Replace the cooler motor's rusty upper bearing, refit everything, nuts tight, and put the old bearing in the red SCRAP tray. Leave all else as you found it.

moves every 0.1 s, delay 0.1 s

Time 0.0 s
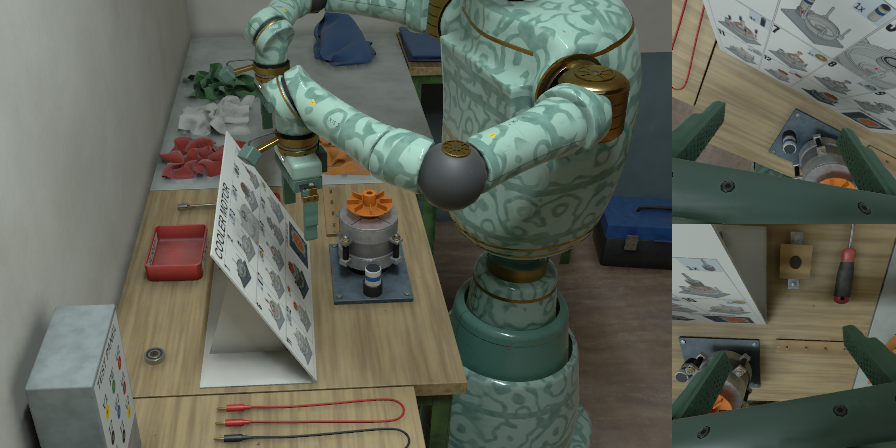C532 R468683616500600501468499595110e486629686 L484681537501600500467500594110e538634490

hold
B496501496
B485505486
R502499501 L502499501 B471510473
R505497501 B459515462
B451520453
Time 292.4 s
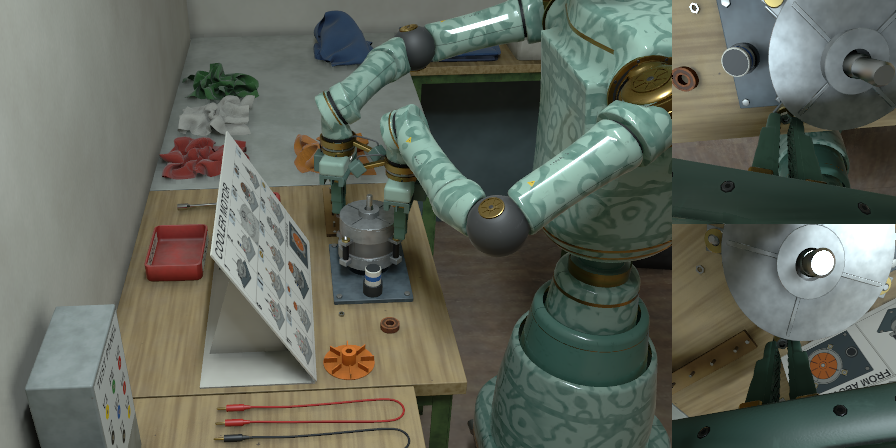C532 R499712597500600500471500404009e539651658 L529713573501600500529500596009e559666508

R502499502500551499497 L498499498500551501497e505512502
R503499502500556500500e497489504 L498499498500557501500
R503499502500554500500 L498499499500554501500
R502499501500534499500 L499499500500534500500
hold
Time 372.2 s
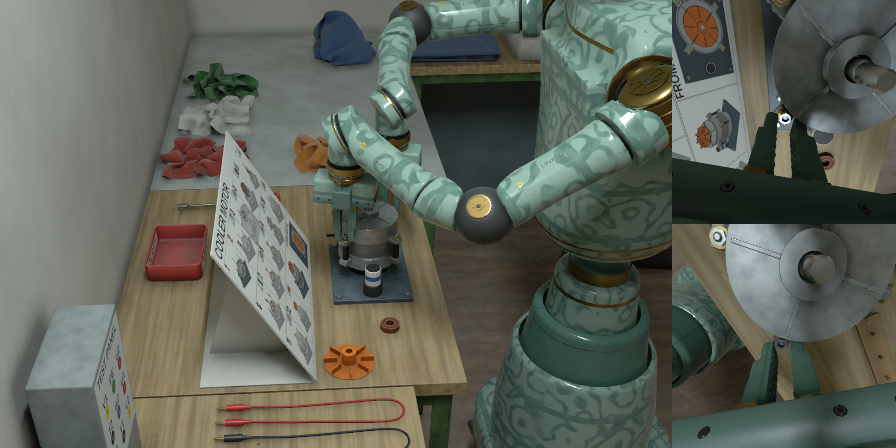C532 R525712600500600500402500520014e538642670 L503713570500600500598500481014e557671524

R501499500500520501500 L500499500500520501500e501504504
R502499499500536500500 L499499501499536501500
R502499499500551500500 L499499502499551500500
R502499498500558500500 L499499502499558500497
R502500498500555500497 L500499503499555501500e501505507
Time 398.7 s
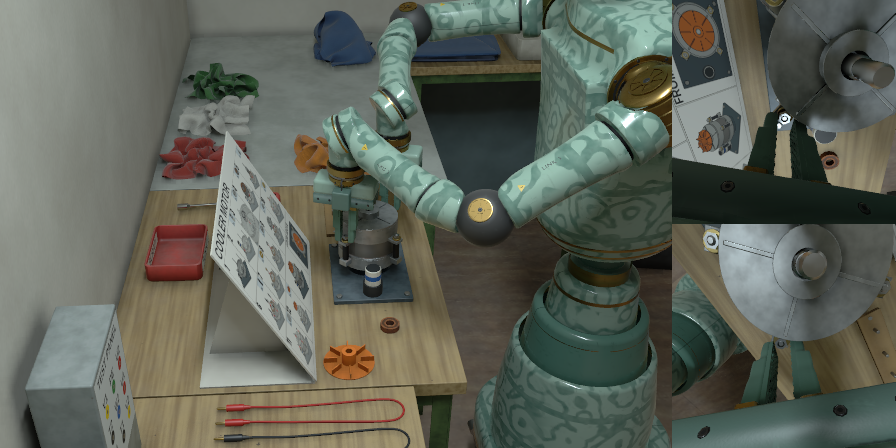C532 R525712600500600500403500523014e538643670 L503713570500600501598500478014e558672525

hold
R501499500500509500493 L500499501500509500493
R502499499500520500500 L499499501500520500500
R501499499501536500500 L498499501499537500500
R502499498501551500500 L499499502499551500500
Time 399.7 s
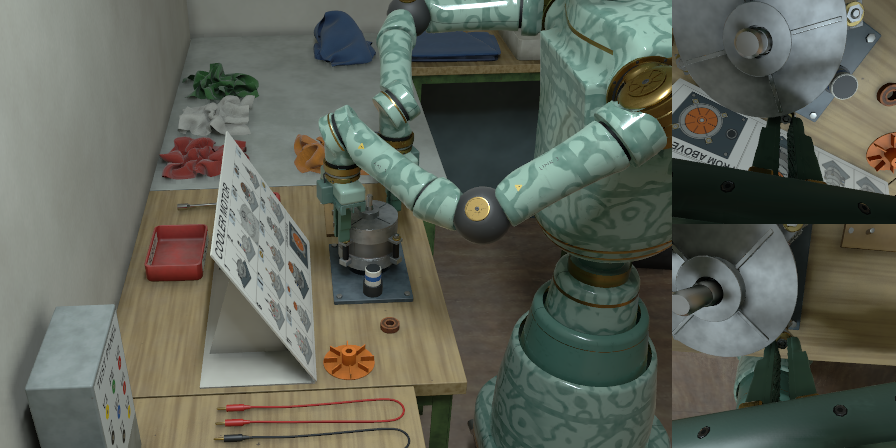C532 R526712599500600500467500594009e537637668 L502713571500600500533500406009e557673528

hold
hold
R500499500499491500505 L502499499500491500505
R499499501499480501500 L502499499501480500500
R499499502500464501500 L502499498501464500500
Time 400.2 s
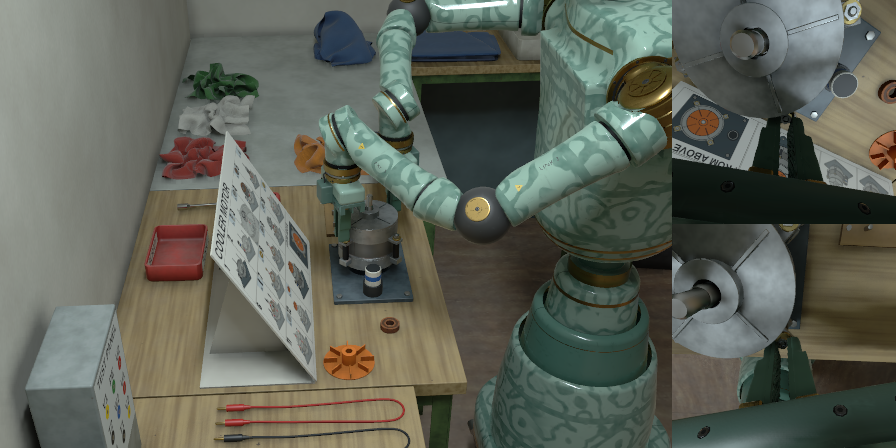C532 R526712599500600500464500593009e537637668 L502713571500600500536500407009e557673528

R499500502500449500500 L503500497500449499500
R498500502499443500500 L503500498501443499500e500499496
R497500502499446501500 L503499499501446500500
R499500501500466501500 L502499499500466500500
hold
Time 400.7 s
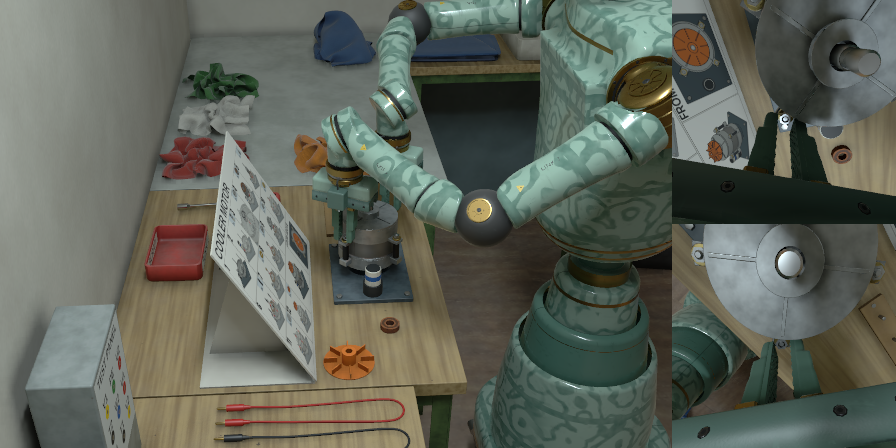C532 R525712600500600500405500530014e538643670 L503713570500600500595500470014e557673525

hold
R500499500500500500500
L501500501500500500500
hold
R501500500500502500493 L501500500500501500493
R501500500500509500500 L500499500500508500500
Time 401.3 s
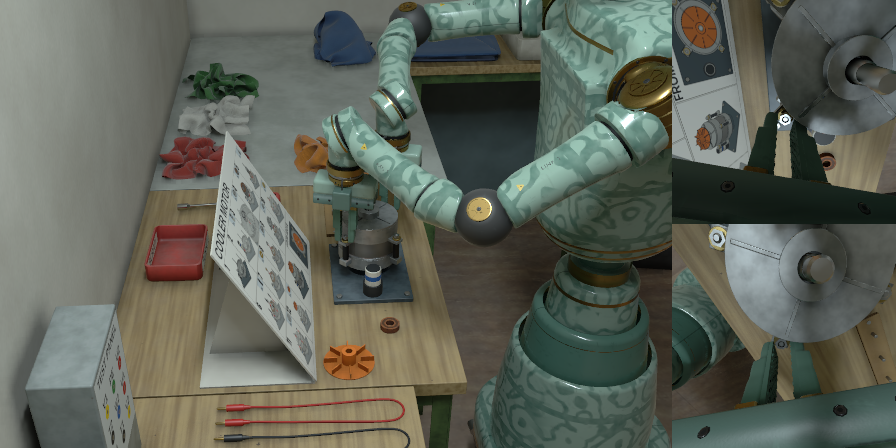C532 R525712600500600500402500521014e538643670 L503713570500600500598500480014e557672525

R501500501500519500500 L500499500500519500500
R501500500501535500500 L499499500500536500500
R502501499501551500497 L498499501499551500497
R502501499501558500500 L499499502499558501500e502504508
R502501498501555500500 L499499502499555501500
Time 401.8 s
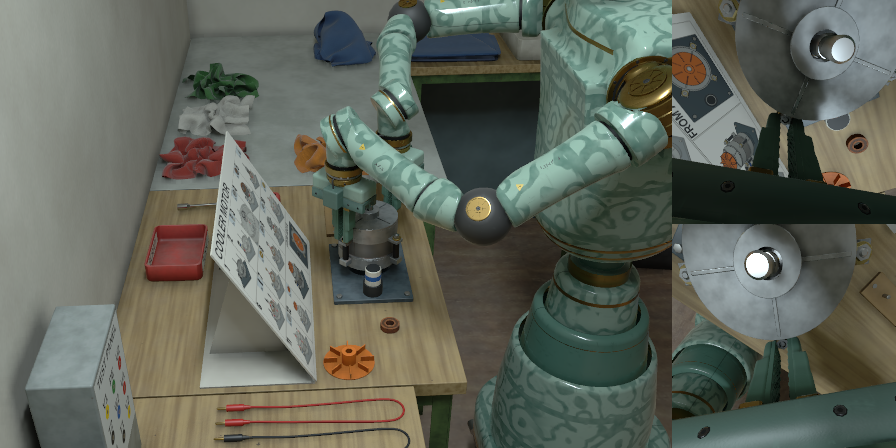C532 R526712599500600500425500567009e537640669 L502713570500600500575500434009e557672526

R501501499500534500500 L500499501500534500500
R501501500500512500500 L500499500500512500500
R501501500500503500500
hold
hold
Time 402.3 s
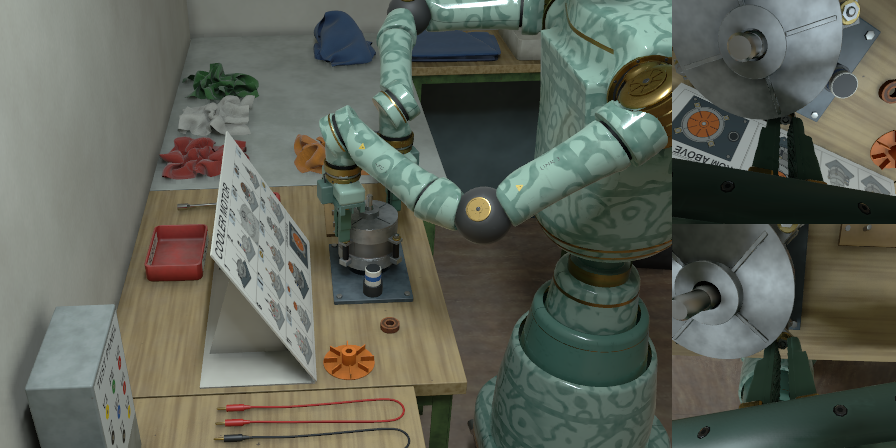C532 R526712599500600500469500595009e537636667 L502713571500600500532500405009e558673528

hold
hold
R501501501500492500505 L501499499500492500505
R500501501500480500500 L501499498500481500500
R499500502500464500500 L502500498501464500500
R498499502500450500500 L503500498501450500500
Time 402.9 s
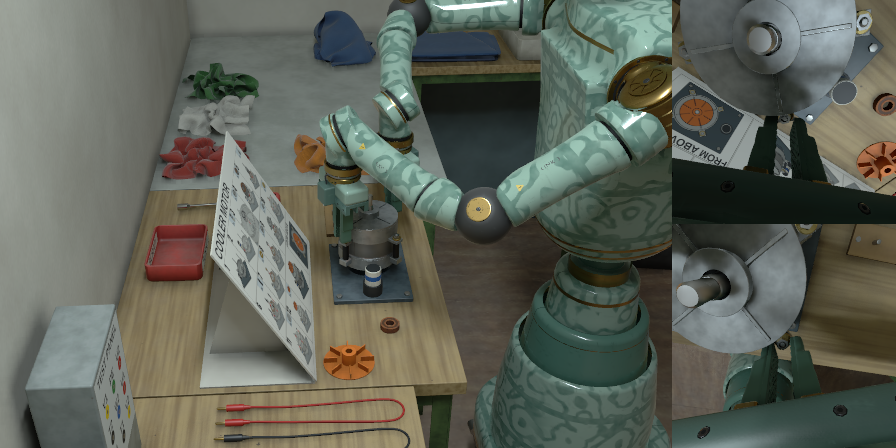C532 R526713599500600500449500586014e537637668 L502713570500600500551500414014e558673527

R498500502499443501500 L503499499501444499500
R498500502499446501500 L503499499501446499500e499499497
R499500501500467500500 L502500499500466500500
R500499500500488500500 L501500500500488500500
hold
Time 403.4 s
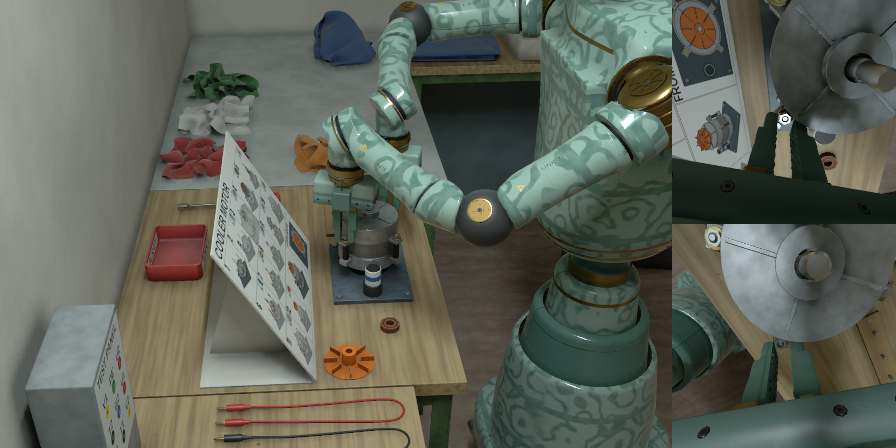C532 R525713600500600500402500521014e538643670 L503713570500600500598500480014e558673525

hold
R501500500501509500493 L500499500500509500493
R502500500501520500500 L500499500500520500500
R501500499500536500500 L499499501499536500500
R502500499500551500500 L499499502499551500500
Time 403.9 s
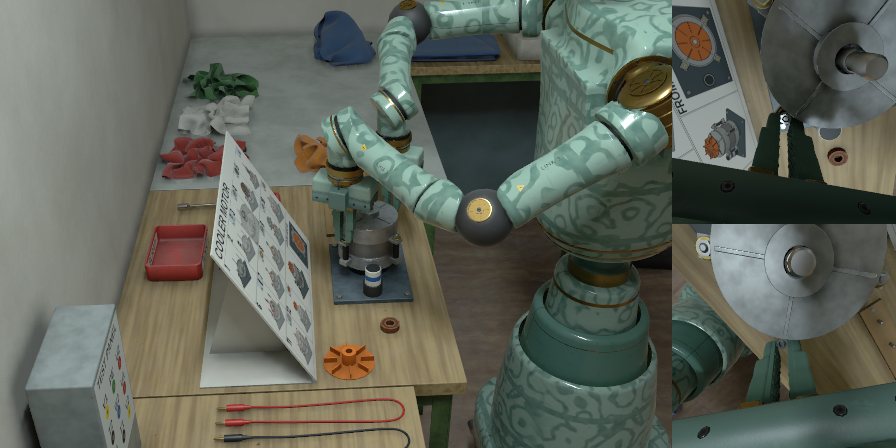C532 R525713600500600500409500541009e538642670 L502713570500600500591500459009e557673525

R502500498501558500497 L499499503499557500500
R502500498501555500500e499491495 L499499503500555500497e502504507
R501500499500535500500 L500499502500535500500
hold
R500500500500502500500
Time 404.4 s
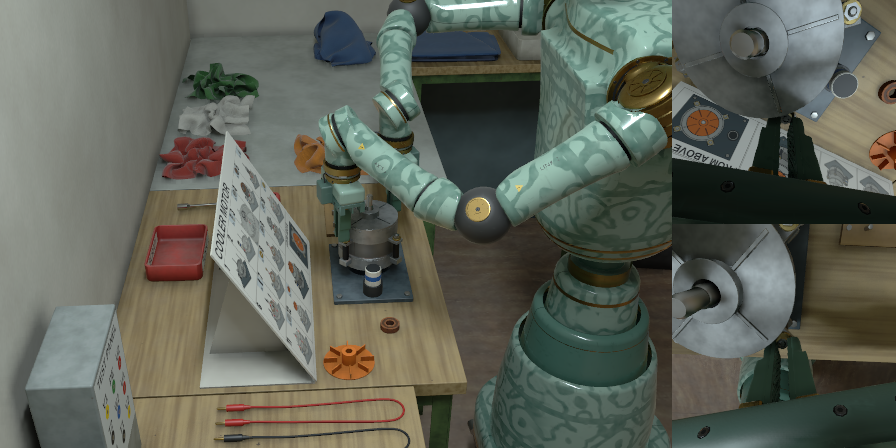C532 R526713599500600500469500595009e537637668 L502713571500600500532500405009e558673528

L501499499500500500500
hold
R500500500500498500505 L501499499500499500505
R500500501500491501500 L502499499500491500500
R500500501500481501500 L502500499500481500500
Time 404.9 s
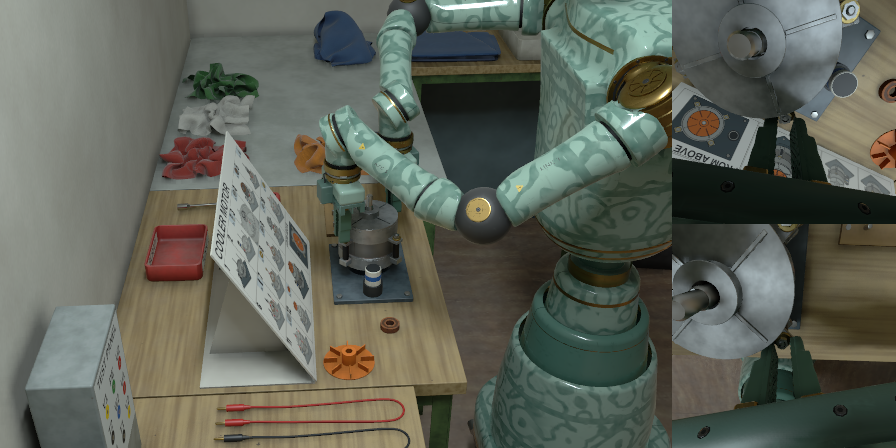C532 R526713599500600500467500594014e537637668 L502713571500600500533500406014e558674528

R499499501500465500500 L502500498500465500500
R498499502500450500500 L502499498501449499500
R498500502499443500500 L503499499501443499500
R498500502499445501500 L503500499501446500500
R499500501500467501500 L502500499500467500500e501501498
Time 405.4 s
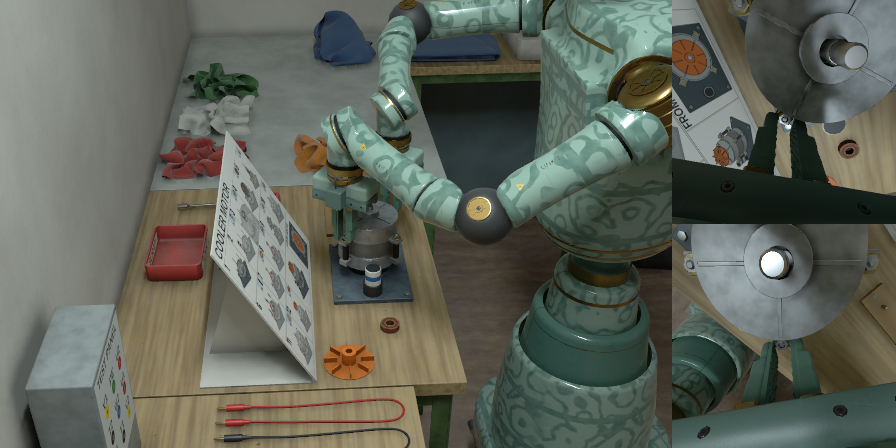C532 R525713600500600500408500540014e538642670 L503713570500600500592500461014e557672525

R500500500500489500500 L501499499500489500500
R500499500 L501499500500498500500
hold
hold
R502500500501508500493 L500500501500509500493
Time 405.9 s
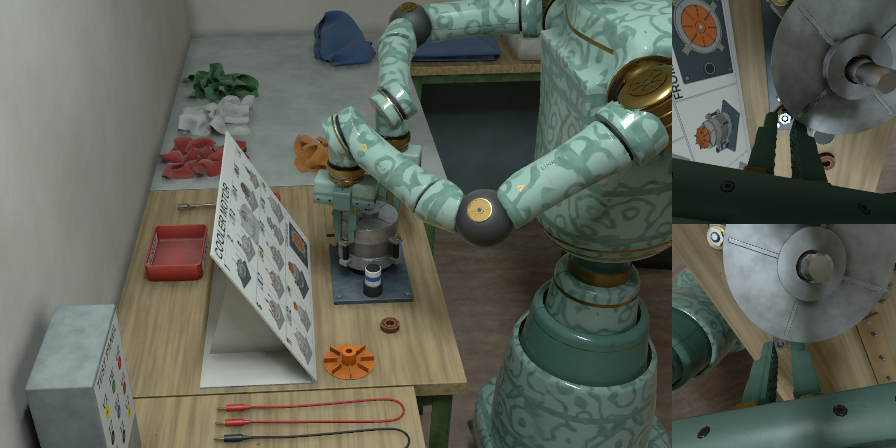C532 R525713600500600500402500521014e538643670 L503713570500600500598500480014e557672525

R502500499501519500500 L499500501500520500500
R501500499500536500500 L499500501500536500500
R502500498500551500500 L498500502500551500500
R502500498501558500497 L499500502499558500497e501503507
R502500497500555500500 L499500502499555500500
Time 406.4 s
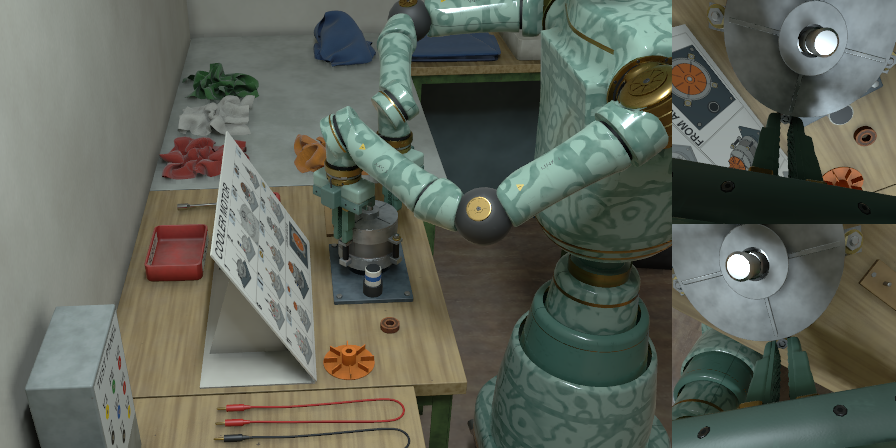C532 R526713599500600500433500574009e537640669 L502713570500600500567500426009e557673526

R501500498500534500500 L500500502500534500500
R500500499500512500500
R500500500 L501500500500502500500
hold
R500500500500499500505 L501500500500499500505
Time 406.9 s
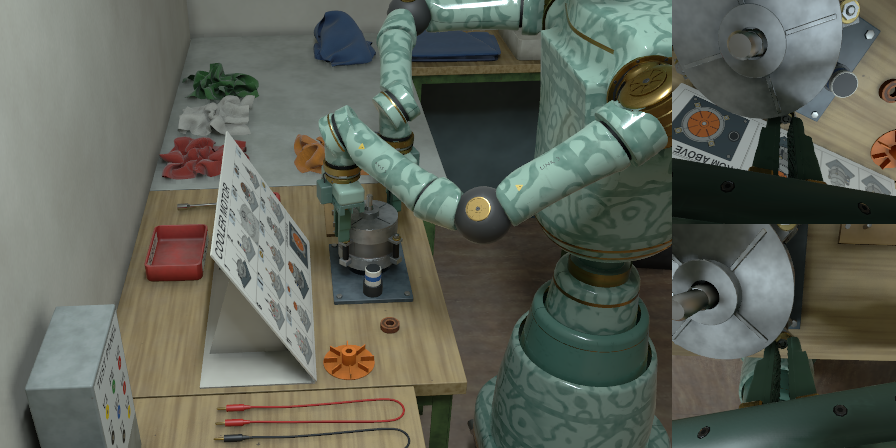C532 R526713599500600500469500595009e537637667 L502713571500600500531500405009e557673528

R500500500500492500500 L501500499500491500500
R500500501500481501500 L501499498500481500500
R499499502499464501500 L502499498500465500500
R498499502499449500500 L503500498501450500500
R498500502500443500500 L503500498501443500500e500500496
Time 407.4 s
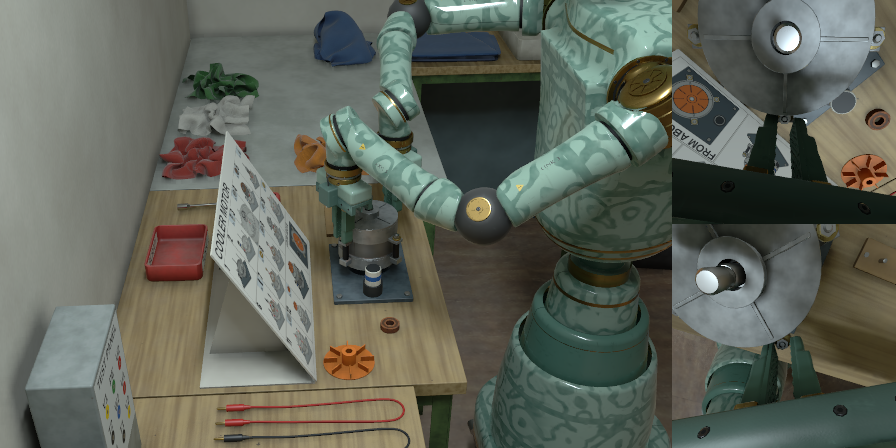C532 R526713599500600500433500575014e537638669 L502713570500600500567500425014e557673527

R498500502500446501500 L503499499501445499500
R499499501500466501500 L502499499500466499500
R500499500 L501499500500489500500
R500500500500499500500
hold
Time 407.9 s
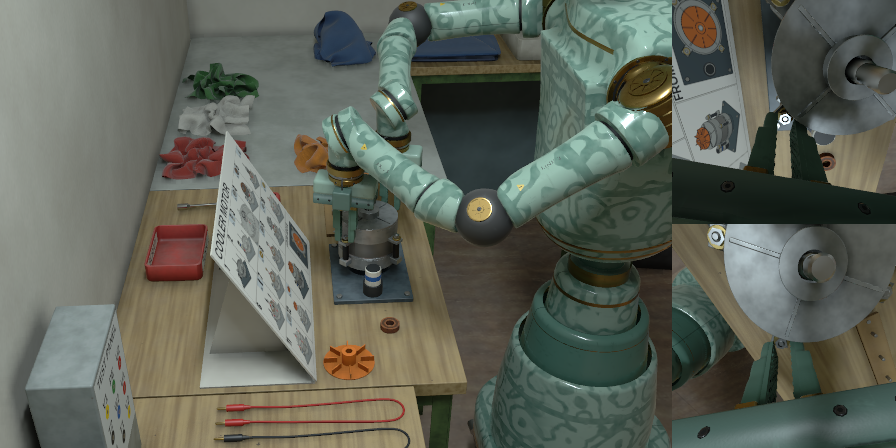C532 R525713600500600500402499521014e538643670 L503713570500600500598500480014e557672525

hold
R501499500500508500493 L500500500500508500493
R502499499500519500500 L499500500500519500500
R501499499500536500500 L498499501499536500500
R502499498500552500500 L498499501499551500500
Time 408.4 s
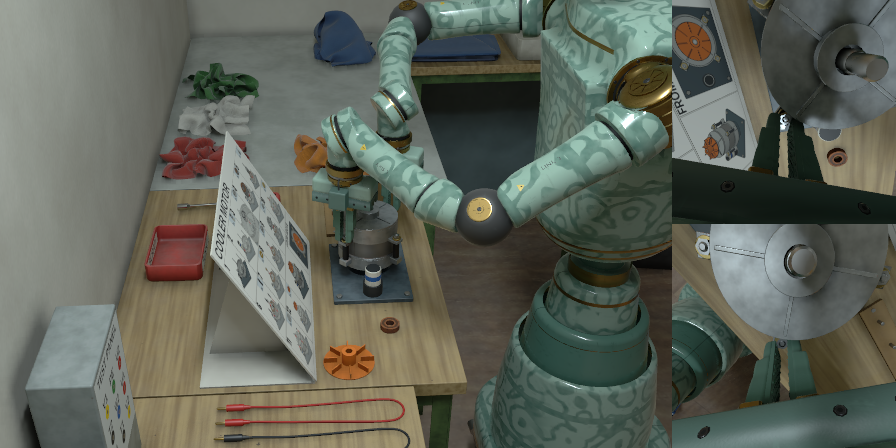C532 R525713600500600500409500541009e538642670 L503713570500600500591500459009e557672525

R502499498500558500497 L498499502499557501497e501504507
R501499497501555500500 L499499502500554501500
R501499498501534500500 L500499501500534500500
R500499499500512500500 L500499500
hold
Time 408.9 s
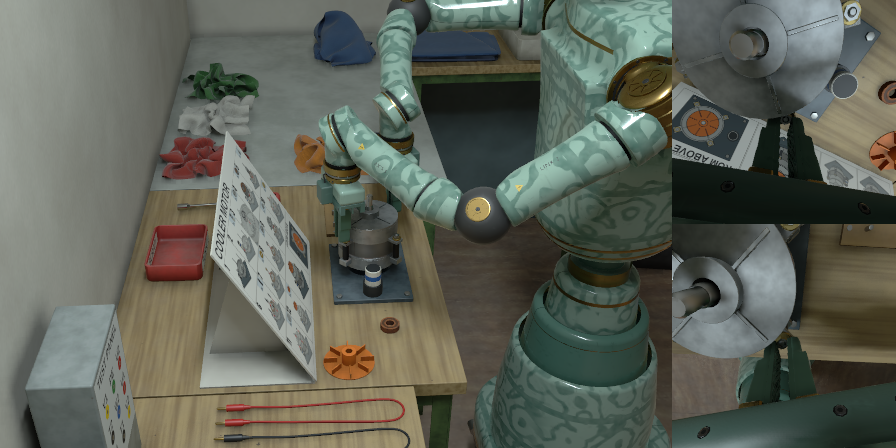C532 R526713599500600501468500595009e537636667 L502713571500600500531500405009e557673528

hold
R499499500500492500505 L501499499500492500505
R499499501499481500500 L501499498500481500500
R499499502499464501500 L502500498500464500500
R499499502500449501500 L503500498501449500500
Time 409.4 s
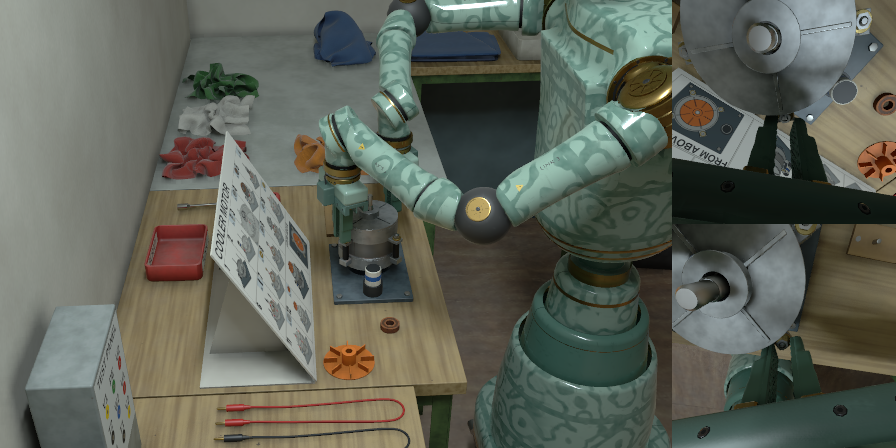C532 R526713599500600500449500586014e537637668 L502713570500600500551500414014e557673527

R498500502500443501500 L503499498501443500500e501500496
R498500501499446501500 L503500499501446499500
R499500501500467500500 L502500500500467499500
R500500501500489500500 L501499500500489500500
L501499500500498500500
